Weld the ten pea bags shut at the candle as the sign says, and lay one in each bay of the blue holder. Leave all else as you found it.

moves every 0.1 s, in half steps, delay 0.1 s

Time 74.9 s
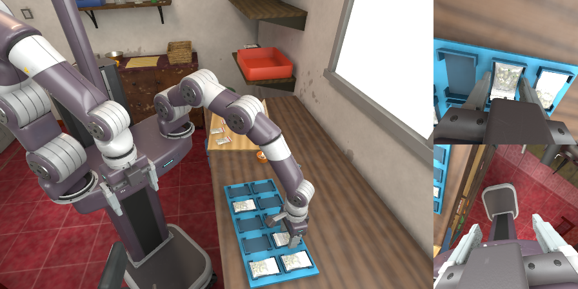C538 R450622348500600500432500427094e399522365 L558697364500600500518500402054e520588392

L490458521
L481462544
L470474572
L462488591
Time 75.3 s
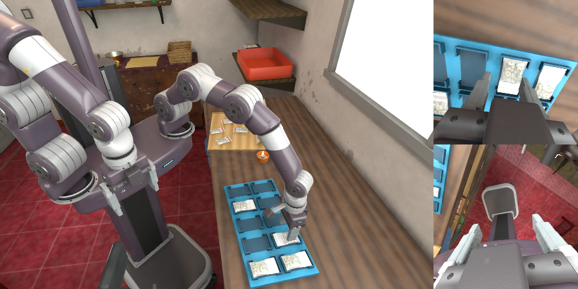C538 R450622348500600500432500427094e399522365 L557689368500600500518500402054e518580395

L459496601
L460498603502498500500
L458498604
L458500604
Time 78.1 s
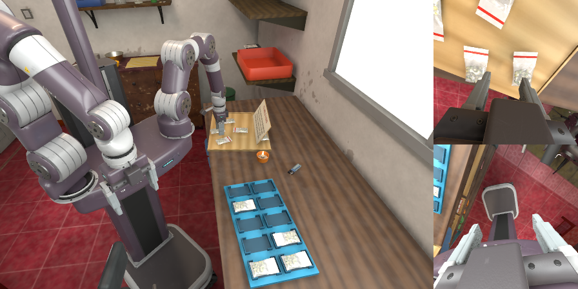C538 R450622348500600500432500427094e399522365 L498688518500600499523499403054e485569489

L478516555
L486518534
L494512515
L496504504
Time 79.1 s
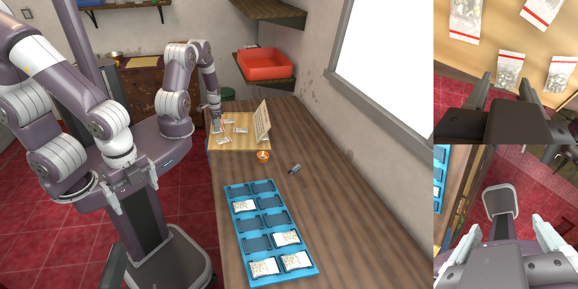C538 R450622348500600500432500427094e399522365 L493692531500600500524500403054e482576496

hold
hold
hold
L497510494
L495520493
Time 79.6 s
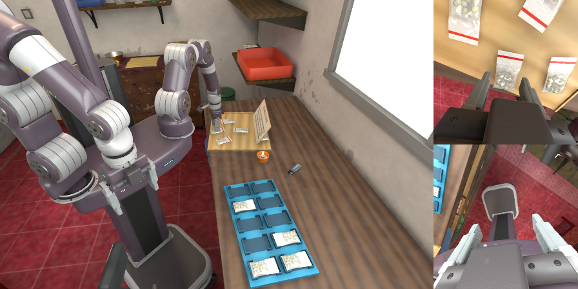C538 R450622348500600500432500427094e399522365 L494692531500600500524500403054e482576496

L497526494
L500524498
L500516498
hold
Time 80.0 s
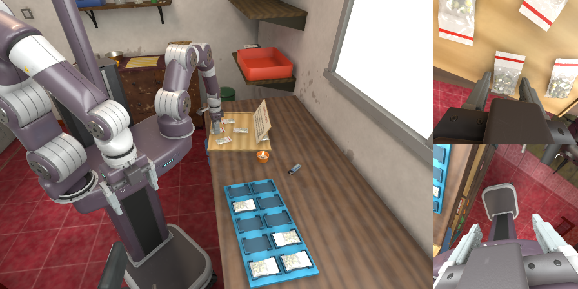C538 R450622348500600500432500427094e399522365 L493698530500600500524500403054e482580497

hold
L500498498500500500481
L500498498
hold
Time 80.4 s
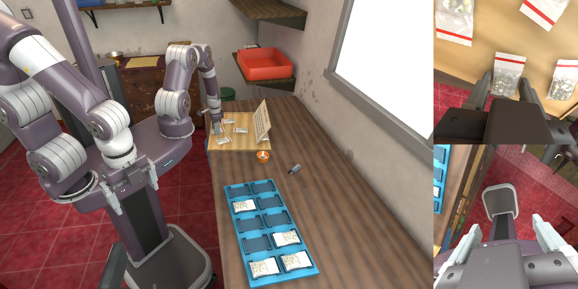C538 R450622348500600500432500427094e399522365 L493698530500600500524500403044e482580497

hold
L500496498500500500492
L500482498
L502466496
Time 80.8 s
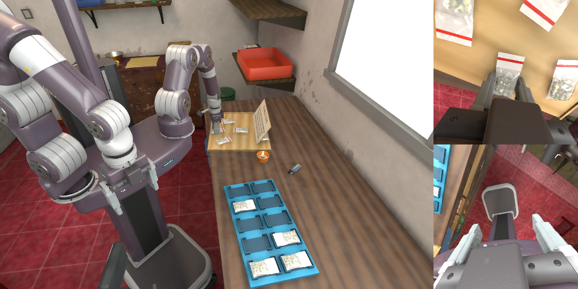C538 R450622348500600500432500427094e399522365 L493698530500600500524500403039e482580497

L510456485
L523456471
L541466451500500502500
L557478433500498502500
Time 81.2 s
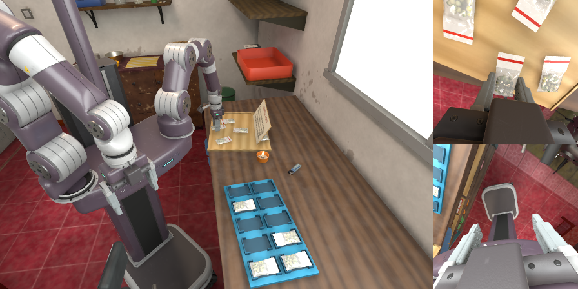C538 R450622348500600500432500427094e399522365 L495691527500600500524500403038e483573494

L566490424
L568498424498498498500
L567500422
L567500422498498498500
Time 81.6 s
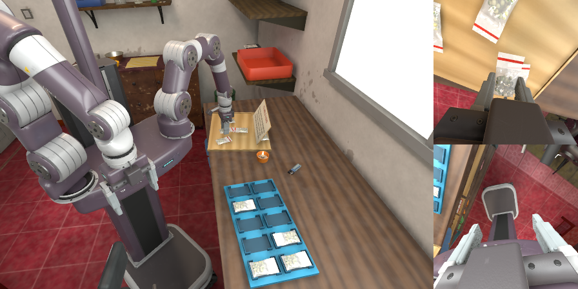C538 R450622348500600500432500427094e399522365 L508688513499600501525501403038e492568485

L567498422
L567498420500498498500
L567498422
L567498422
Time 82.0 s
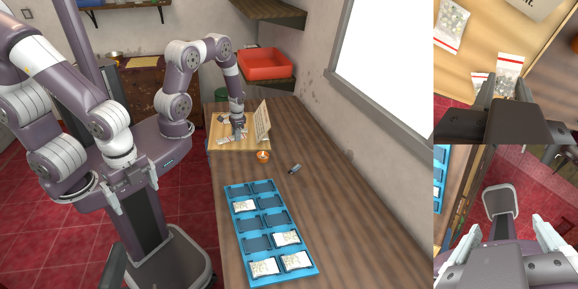C538 R450622348500600500432500427094e399522365 L522688497499600501526501403038e502567476

L560500431498498500500
L550500442
L537500455
L526500467
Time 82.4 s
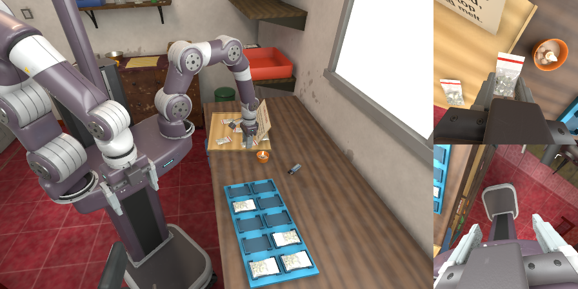C538 R450622348500600500432500427094e399522365 L534688483499600501527501404038e510567466

L514500482
hold
hold
hold
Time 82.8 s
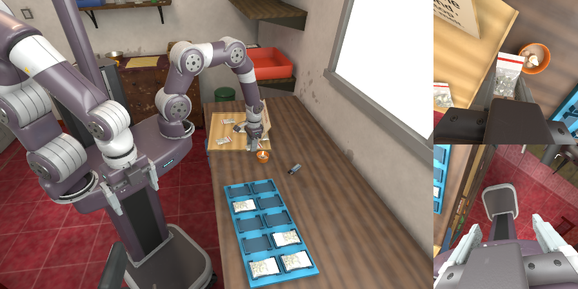C538 R450622348500600500432500427094e399522365 L538688479499600500527500404038e513568464

hold
hold
L498498500
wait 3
L502500486500498498500
L509500471
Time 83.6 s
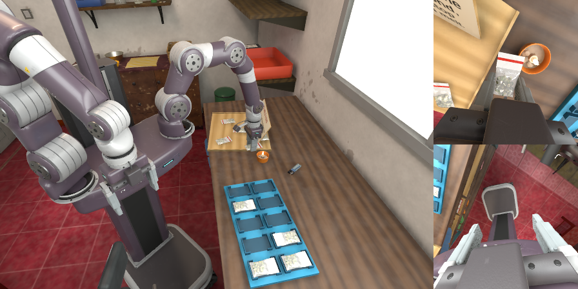C538 R450622348500600500432500427094e399522365 L538688479499600500527500404038e512568464

L510500467
L507498471
L505498475
L505498477
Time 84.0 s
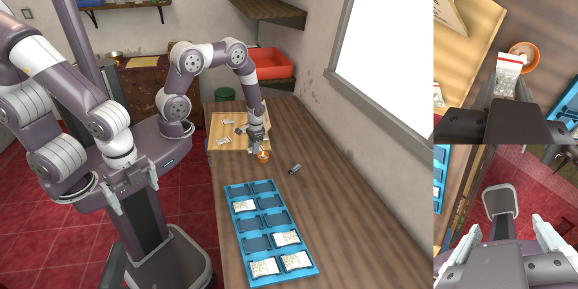C538 R450622348500600500432500427094e399522365 L540689473500600500528500404038e514568460

L505498477
L503498475
L505498475
L505498477
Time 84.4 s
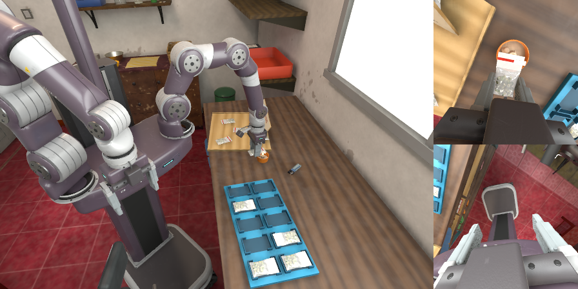C538 R450622348500600500432500427094e399522365 L541689468500600500528500404038e515567457

L505498477
L505498475
L505498475
L505498475
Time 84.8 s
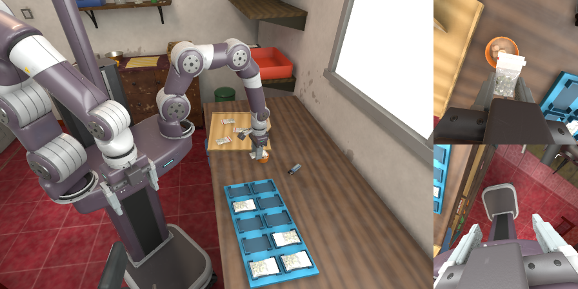C538 R450622348500600500432500427094e399522365 L543689464500600500528500404038e516567454

L506496469
L507494459
Re500498500 L505494439500502500500e499498458
L501496419
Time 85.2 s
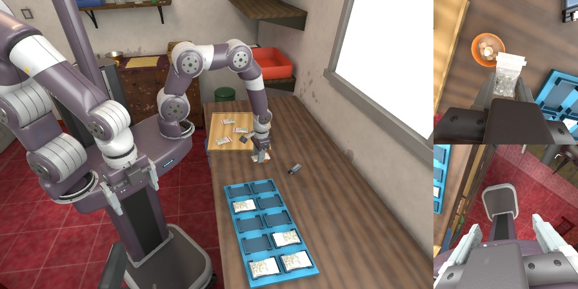C538 R450622348500600500432500427094e399522365 L544688457500600500528500404038e517567450

L497496404498504498500
L494498394498504498500
L489498391
L485498391498504500500
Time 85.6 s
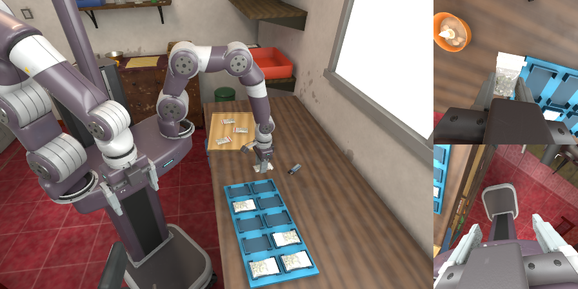C538 R450622348500600500432500427094e399522365 L544688438501600500526500403038e517566437

L481498389
L479498390498504500500
L479498390
L477500392498502500500
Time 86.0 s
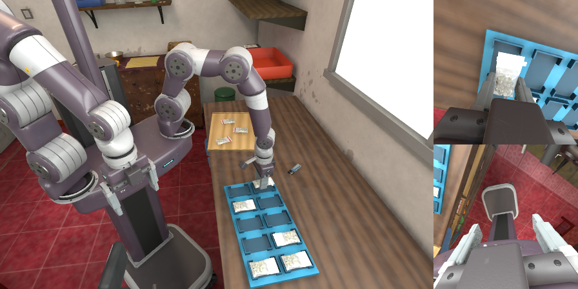C538 R450622348500600500432500427094e399522365 L541688416501600501524501403038e515566422

L477498392498504500500
L475498392
L473498392
L473498392498504500500
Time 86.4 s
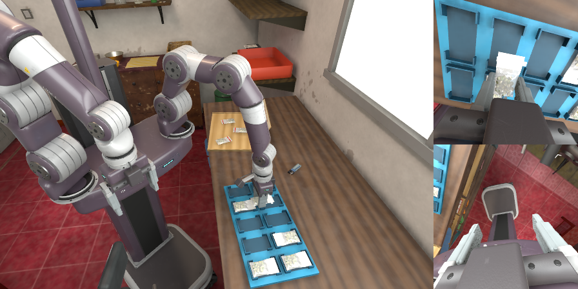C538 R450622348500600500432500427094e399522365 L537688394501600501522501402038e511567407

L473498392
L474500394498504502500
L477502404
L479506420496502500500
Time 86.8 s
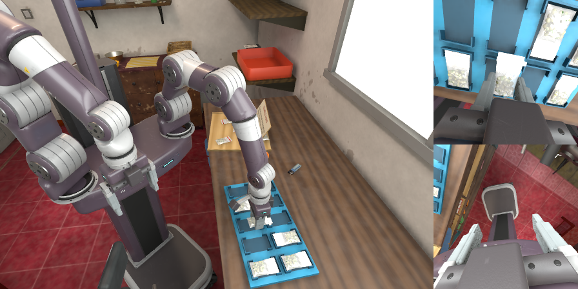C538 R450622348500600500432500427094e399522365 L532688371501600501520501402038e506570394

L483510442
L489512461498502500500
L494508481
hold
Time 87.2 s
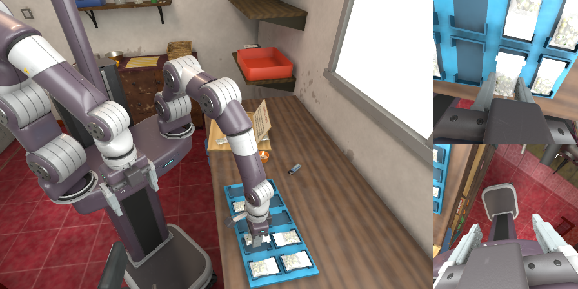C538 R450622348500600500432500427094e399522365 L528690358500600500518500402038e503574387

hold
hold
L500498502
hold
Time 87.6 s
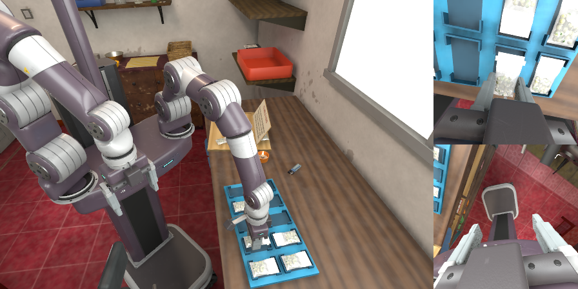C538 R450622348500600500432500427094e399522365 L528691358500600500518500402038e503574386

L500498502
L500498504
hold
hold
hold
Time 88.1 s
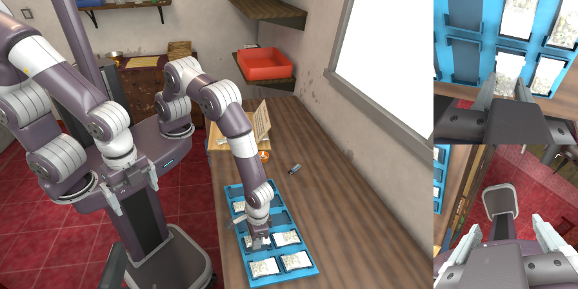C538 R450622348500600500432500427094e399522365 L528691358500600500518500402038e504574386

L498514500
L498528500
L498530500
L498522500500500500516
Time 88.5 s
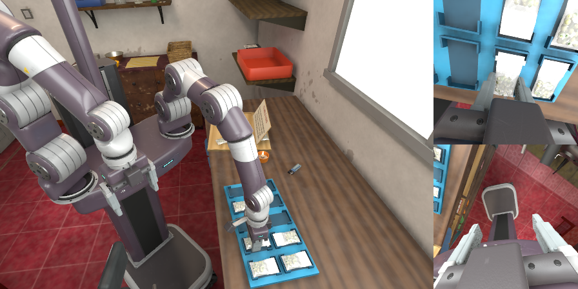C538 R450622348500600500432500427094e399522365 L528695358500600500518500402038e504577385

L498512500
hold
hold
L498494502
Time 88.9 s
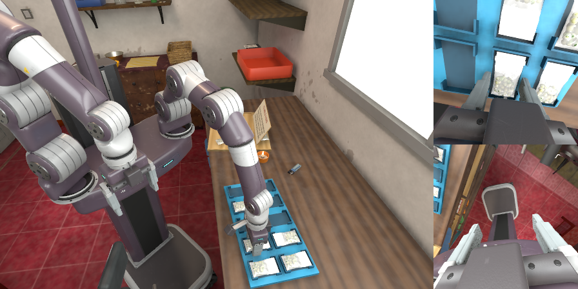C538 R450622348500600500432500427094e399522365 L528697358500600500518500402054e505580385

L498480502
L498464504
L495458525
L490462550
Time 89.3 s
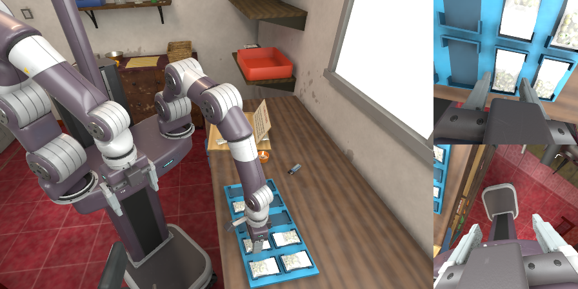C538 R450622347500600500432500427094e399522365 L528692358500600500518500402054e504576386

L485474578502496500500
L482488601
L479496613502496500500
L479500615500496500500
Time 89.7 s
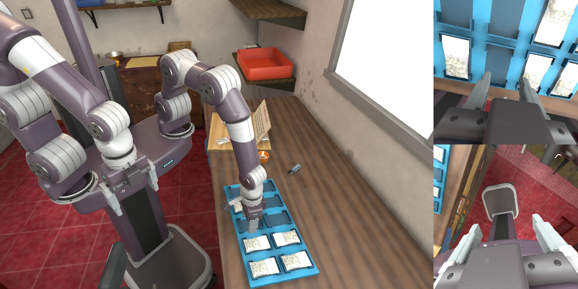C538 R450622348500600500432500427094e399522365 L525688375500600500520500402054e503568394

L479500617500494500500
Re500498500 L477500617502494502500e506486568
L477500615502496502500
L479500615502496500500
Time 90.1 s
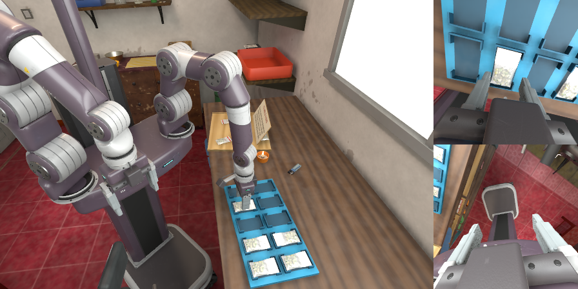C538 R450622348500600500432500427094e399522365 L521688399500600500524500403054e505563407

L479500617502494500500
L477500617
L479498617502496500500
L479498617502496500500
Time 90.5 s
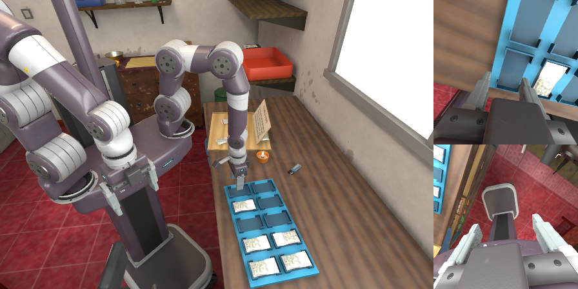C538 R450622348500600500432500427094e399521365 L516688423500600500527500404054e508561423

L481496617502494500500
L481496617502494500500
L483496617
L481498617504496502500
